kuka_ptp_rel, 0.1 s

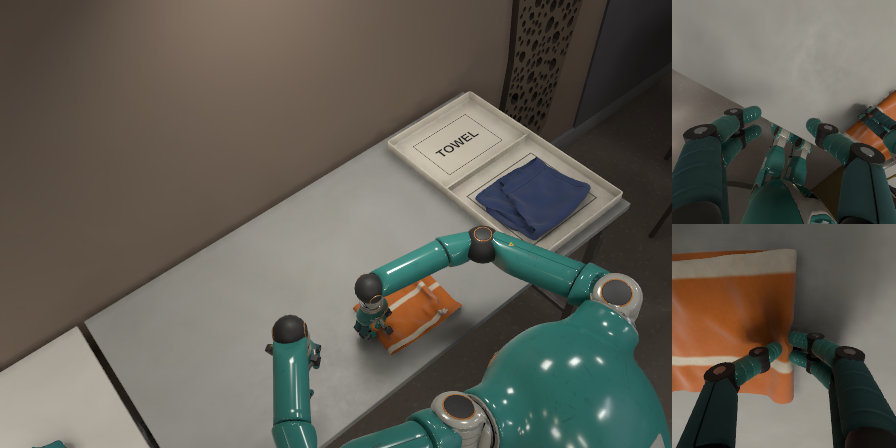R joints 117 10 -79 66 84 -90 -10, 490 139 816, 8 -10 -99, 0 100 -10, 6, tips 0 -11 142, 12 12 144, -12 13 144. L joints 105 111 -69 116 -67 88 -24, 405 386 960, 0 -10 -99, 57 -82 8, 49, tips 0 34 145, 12 -33 147, -12 -33 147. Torso joints 384. Base. Camera -257 657 2367, 55 -32 -77, -57 -82 -7

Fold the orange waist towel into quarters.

R: GRIP(9.6)
R: SET_middle({middle_x 0.0, middle_y -1.1, middle_z 0.2})
L: GRIP(49.5)
